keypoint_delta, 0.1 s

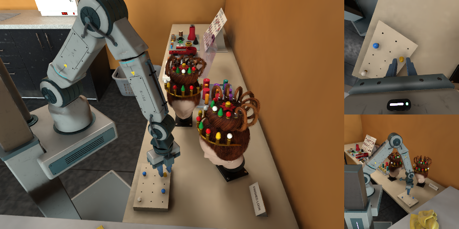R -44 677 528, 0 100 0, 84 0 55, 24. Base. Camera 674, -1 61 79, 100 2 0

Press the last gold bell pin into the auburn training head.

R500513500501500500501500500 B500500500
